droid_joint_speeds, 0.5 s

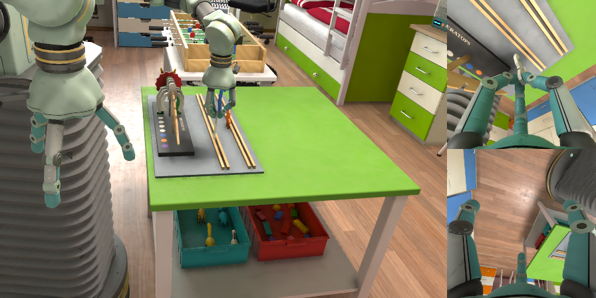R joints -2 128 -9 117 -80 77 86, 335 -456 317, 0 0 -100, 0 100 0, 142, tips 0 -82 147, 71 41 147, -71 41 147. L joints 91 24 -102 88 -117 94 33, 537 109 148, 0 0 -100, 100 -4 0, 1, tips 0 9 145, 6 -6 143, -5 -6 144. Torso joints 293. Base. Camera 538 -944 650, 2 86 -51, 100 2 9

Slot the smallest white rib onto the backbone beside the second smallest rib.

[0.00, 0.00, 0.00, 0.00, 0.00, 0.00, 0.00, 0.00, 0.000, 0.000, 0.000, 0.000, 0.000, 0.000, 0.000, 0.000, 0.000, 0.22, 0.21, -0.05, 0.37, 0.11, 0.03, -0.62, 0.76, 0.000, 0.000, 0.000, 0.000, 0.000, 0.000, 0.000, 0.000, 0.000, 0.000, 0.000, 0.000, 0.000]
